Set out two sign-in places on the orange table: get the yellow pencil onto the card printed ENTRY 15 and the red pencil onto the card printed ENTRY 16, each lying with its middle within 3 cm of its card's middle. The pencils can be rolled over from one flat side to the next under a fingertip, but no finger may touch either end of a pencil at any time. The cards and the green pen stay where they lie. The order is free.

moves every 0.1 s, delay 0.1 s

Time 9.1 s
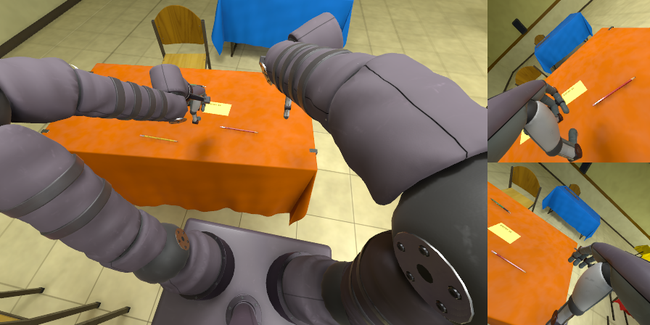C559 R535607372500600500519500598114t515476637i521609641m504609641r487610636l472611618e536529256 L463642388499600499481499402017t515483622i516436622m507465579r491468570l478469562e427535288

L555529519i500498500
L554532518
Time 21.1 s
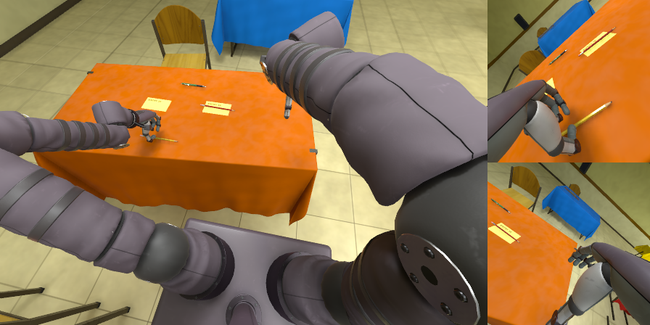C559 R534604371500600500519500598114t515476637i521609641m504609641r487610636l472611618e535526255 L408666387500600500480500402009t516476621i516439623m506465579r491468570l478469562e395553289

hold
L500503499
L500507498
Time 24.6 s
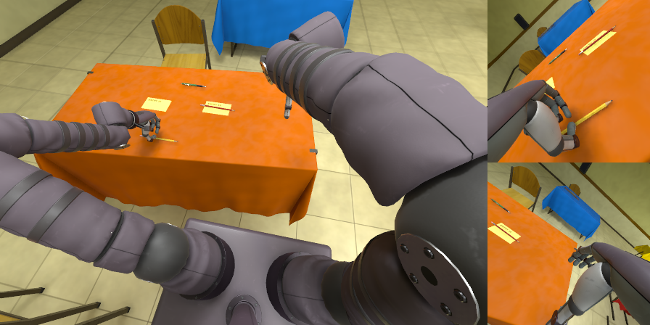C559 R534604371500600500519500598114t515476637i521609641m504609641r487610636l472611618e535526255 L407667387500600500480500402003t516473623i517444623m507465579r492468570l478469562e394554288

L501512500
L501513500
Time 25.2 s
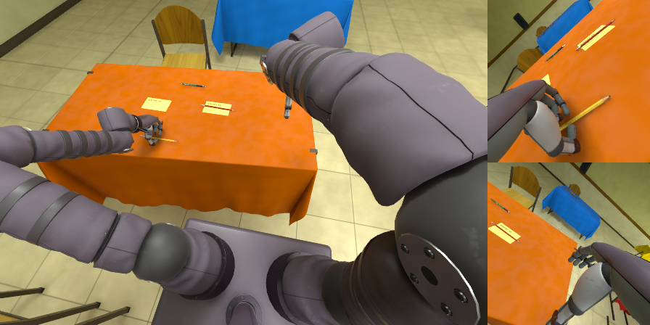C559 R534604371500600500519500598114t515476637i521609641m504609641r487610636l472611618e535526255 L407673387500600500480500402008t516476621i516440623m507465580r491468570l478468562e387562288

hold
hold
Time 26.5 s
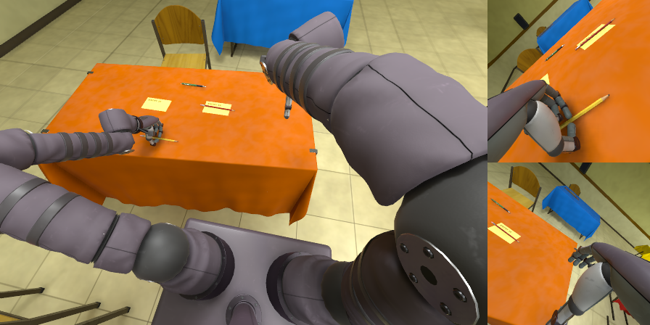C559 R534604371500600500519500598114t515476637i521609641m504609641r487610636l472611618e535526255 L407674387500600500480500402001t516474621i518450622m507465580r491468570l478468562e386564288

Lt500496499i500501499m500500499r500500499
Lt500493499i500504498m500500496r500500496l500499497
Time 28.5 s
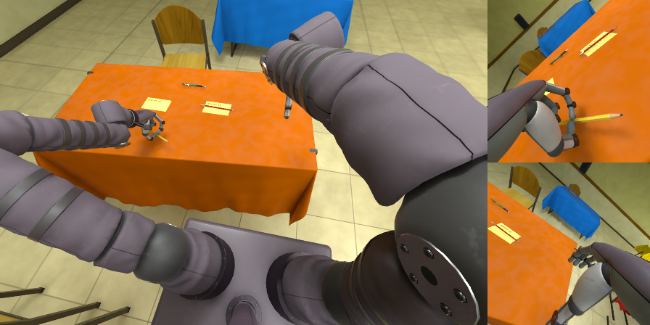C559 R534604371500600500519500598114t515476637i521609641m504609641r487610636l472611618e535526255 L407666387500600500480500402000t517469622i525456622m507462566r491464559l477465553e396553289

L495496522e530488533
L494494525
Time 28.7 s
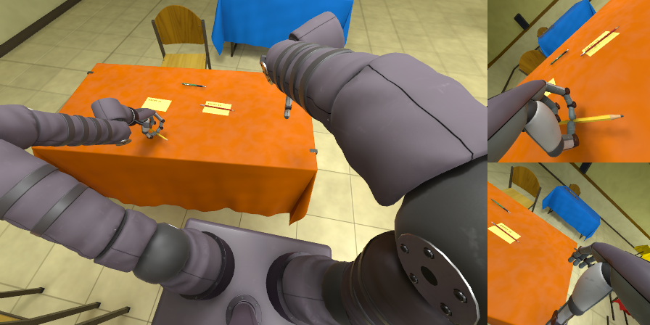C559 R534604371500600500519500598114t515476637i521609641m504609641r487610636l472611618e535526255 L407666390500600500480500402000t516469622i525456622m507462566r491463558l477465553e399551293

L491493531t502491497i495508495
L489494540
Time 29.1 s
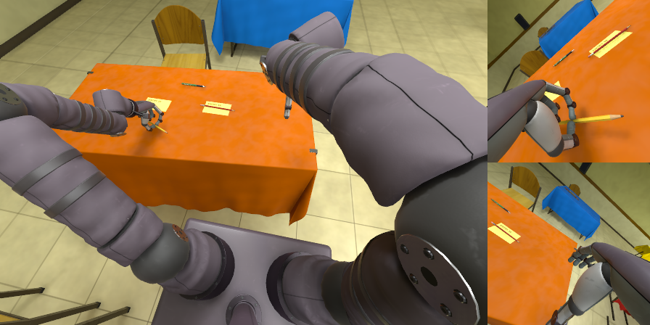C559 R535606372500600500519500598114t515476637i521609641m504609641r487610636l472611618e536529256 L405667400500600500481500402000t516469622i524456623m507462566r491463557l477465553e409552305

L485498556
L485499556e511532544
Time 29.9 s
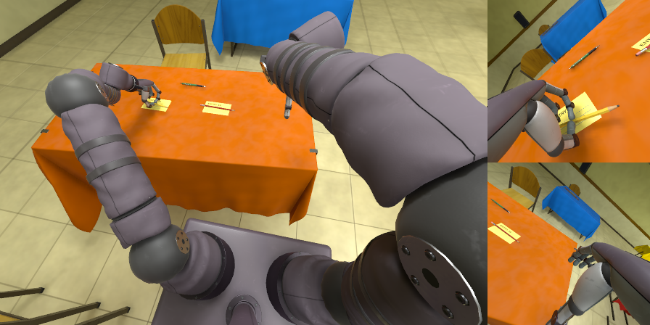C559 R534603371500600500519500598114t515476637i521609641m504609641r487610636l472611618e535526254 L394667436500600499480499402000t517470622i523455623m507462566r491463557l477465553e416572333

L498514510
L498511504
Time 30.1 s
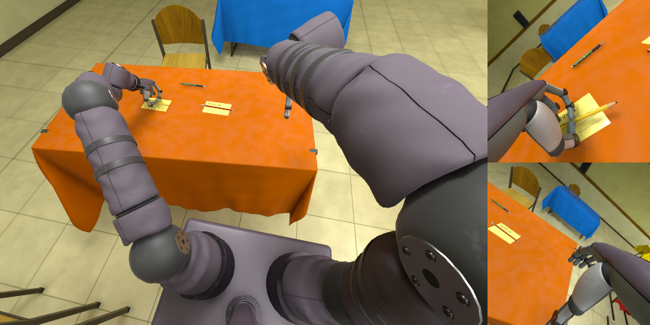C559 R534603371500600500519500598114t515476637i521609641m504609641r487610636l472611618e535526254 L393671440500600499480499402000t518470622i523455623m507462566r491463557l477465553e417577336

L499507501
hold
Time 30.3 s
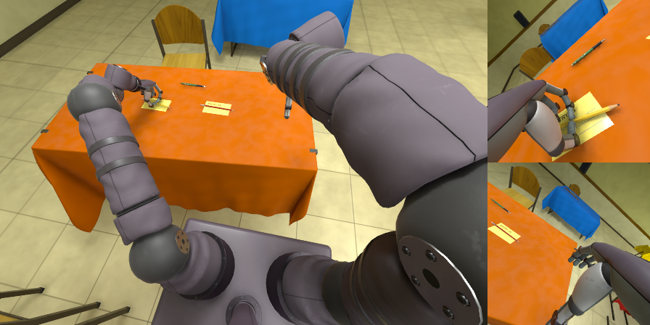C559 R534603371500600500519500598114t515476637i521609641m504609641r487610636l472611618e535526254 L393673441500600500480500402000t518470622i523455623m507462566r491463557l477465553e417580337

hold
hold
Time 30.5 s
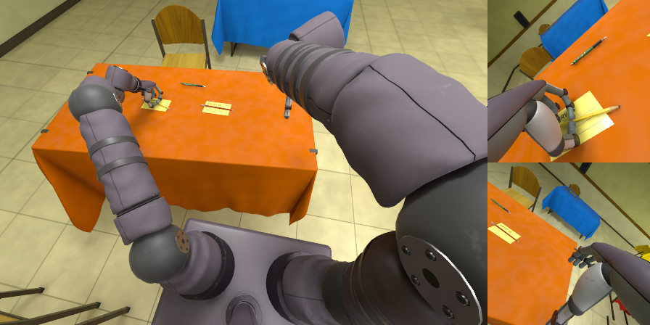C559 R534603371500600500519500598114t515476637i521609641m504609641r487610636l472611618e535526254 L393674441500600500480500402000t518470622i523455623m507462566r491463557l477465553e416580338

Lt501496498i497507495
Lt500501500i500500501
Lt500503500i501498500
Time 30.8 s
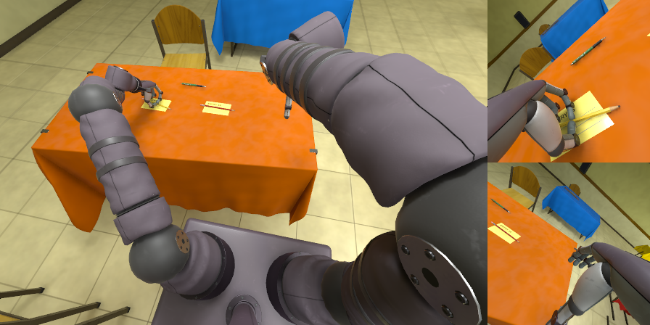C559 R535606372500600500519500598114t515476637i521609641m504609641r487610636l472611618e537529256 L393676441500600500481500402000t518470622i523455623m507462566r491463557l477465553e418583338

Lt500505500i502495500
Lt499508501i501488500m500501504r500502504l500501503
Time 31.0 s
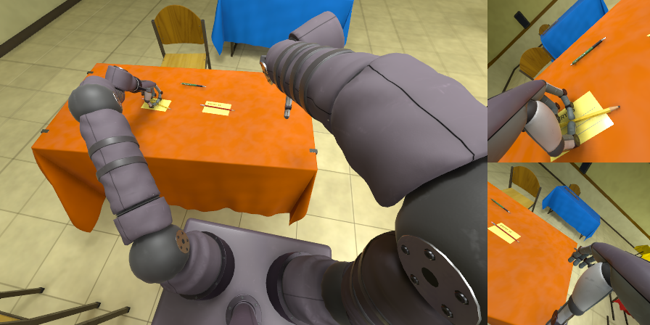C559 R535606372500600500519500598114t515476637i521609641m504609641r487610636l472611618e536529256 L393676441500600500481500402000t517471622i523454623m507462566r491463557l477465553e418583338

Lt499506500i496487500m500501507r500504507l500502505
Lt498505500i493489500m500501507r500504508l500502505
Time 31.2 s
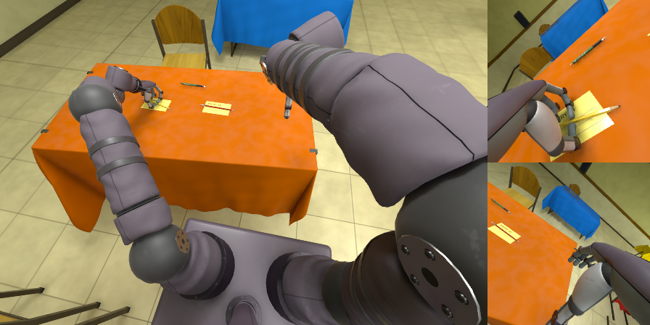C559 R534604371500600500519500598114t515476637i521609641m504609641r487610636l472611618e535526255 L393674441500600500480500402003t517474622i524450623m507463567r491464558l478465553e416580338

Lt499504500i494496500m499500507r500502508l500501505
L501496499t498505500i497498500m499501506l500502505
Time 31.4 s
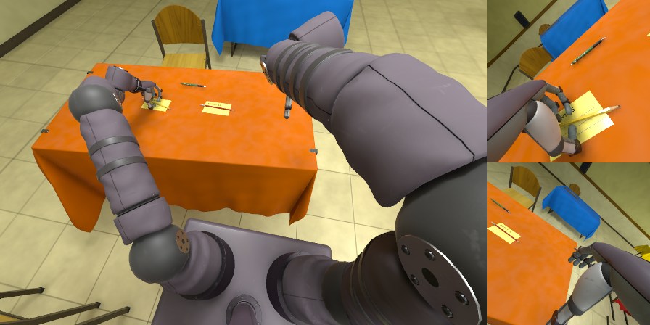C559 R534603371500600500519500598114t515476637i521609641m504609641r487610636l472611618e535526255 L393674441500600500480500402010t516477622i520441623m507464572r491467564l478467557e416580338

L501492499t499503500i498498500m500501506r500500504l500501504
L500485498t500502501i498497501
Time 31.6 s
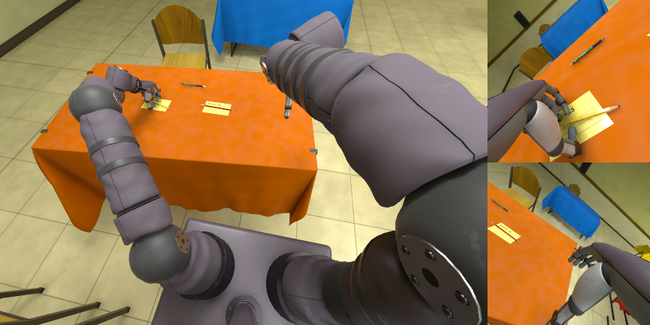C559 R534603371500600500519500598114t515476637i521609641m504609641r487610636l472611618e535526255 L393674441500600500480500402013t516480622i517440622m506464576r491468568l478467560e416580338

L500476498t500505503i498492503l500500501
L498467495t500510504i499487504e500483492
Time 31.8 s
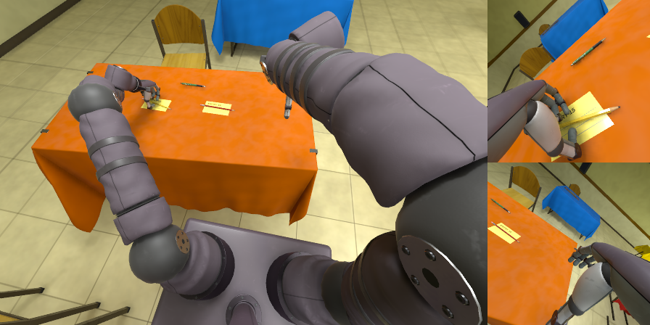C559 R534603371500600500519500598114t515476637i521609641m504609641r487610636l472611618e535526254 L393672441500600500480500402015t515481622i516438623m507465579r491468570l478468562e417579337

L496461491t500510503i500488503
L493458486
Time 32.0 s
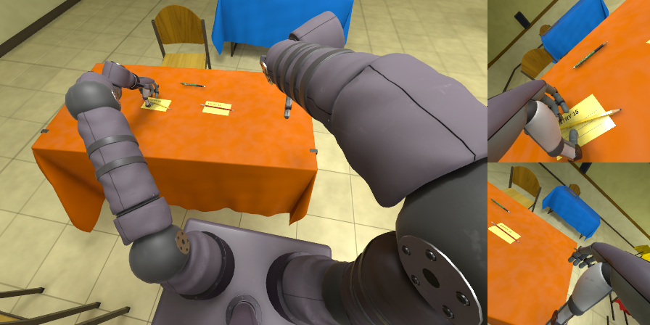C559 R534603371500600500519500598114t515476637i521609641m504609641r487610636l472611618e535526254 L392668441500600500480500402023t515486624i515431625m507465580r491468570l478468562e417577336

L490460481
L488463476
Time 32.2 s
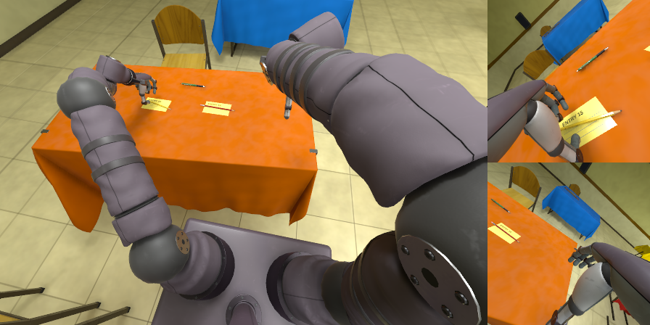C559 R534604371500600500519500598114t515476637i521609641m504609641r487610636l472611618e535526254 L391661439500600500480500402032t515492626i515425627m507465580r491468570l478468563e417573334

L486466472
L486471473
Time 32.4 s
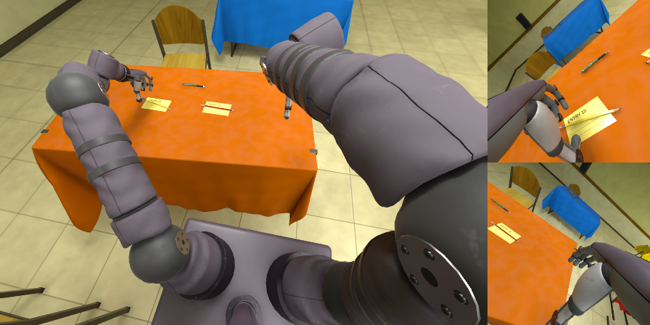C559 R534604371500600500519500598114t515476637i521609641m504609641r487610636l472611618e535526255 L389655436500600500480500402033t515492626i515424627m507465580r491468570l478468563e417568331

L489477477
L493484484
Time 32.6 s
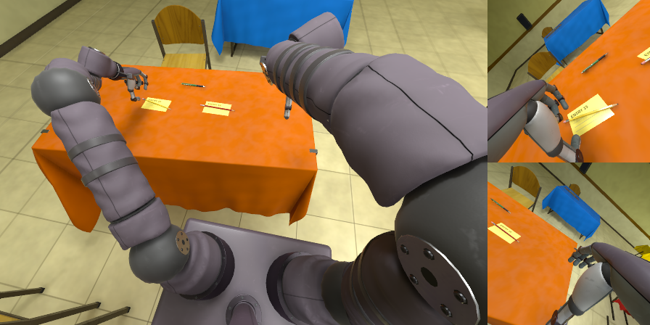C559 R534604371500600500519500598114t515476637i521609641m504609641r487610636l472611618e535526255 L387650431500600500480500402033t515492626i515424627m507465580r491468570l478468563e416563327

hold
hold
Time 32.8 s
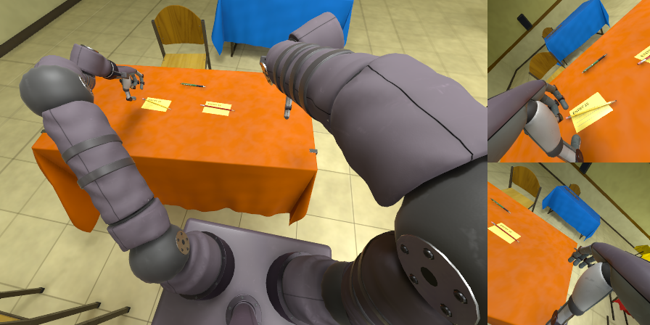C559 R534604371500600500519500598114t515476637i521609641m504609641r487610636l472611618e535526255 L385647428500600500480500402033t515492626i515424627m507465580r491468570l478468563e416561325

hold
hold
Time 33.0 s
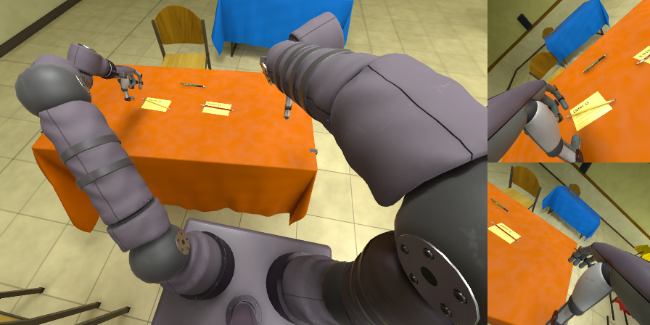C559 R534604371500600500519500598114t515476637i521609641m504609641r487610636l472611618e535526255 L385647427500600500480500402033t515492626i515424627m507465580r491468570l478468563e416560324

hold
hold
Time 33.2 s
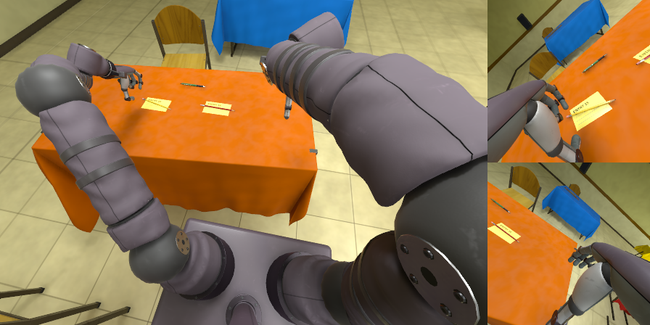C559 R534604371500600500519500598114t515476637i521609641m504609641r487610636l472611618e535526255 L385647427500600500480500402033t515492626i515424627m507465580r491468570l478468563e416560324

hold
hold
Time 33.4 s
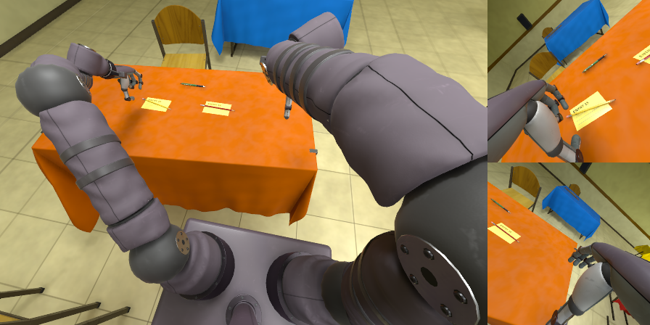C559 R534604371500600500519500598114t515476637i521609641m504609641r487610636l472611618e535526255 L385647427500600500480500402033t515492626i515424627m507465580r491468570l478468563e416560324

hold
hold
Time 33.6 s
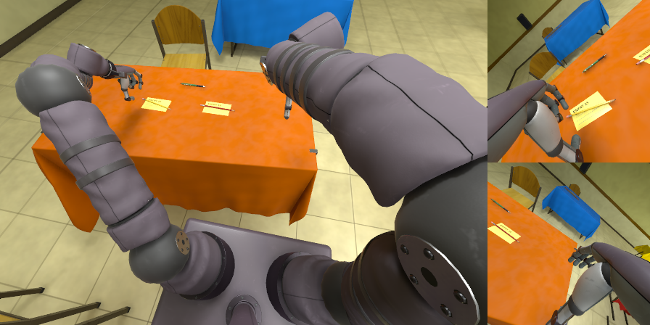C559 R534604371500600500519500598114t515476637i521609641m504609641r487610636l472611618e535526255 L385647427500600500480500402033t515492626i515424627m507465580r491468570l478468563e416560324

done
